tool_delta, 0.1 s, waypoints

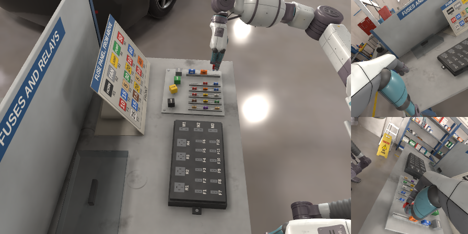R 191 822 969, -2 100 -8, -23 -9 -97, 0, tips 21 46 152, 24 70 155, 9 54 84. L 245 616 155, 0 100 0, 100 0 -4, 119, tips 22 14 152, 30 -130 154, 6 -130 154. Camera 905, 1 77 63, 100 -1 0

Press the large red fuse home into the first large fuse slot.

R499525495500500500500t501513496i502486495m500500497 L499499500
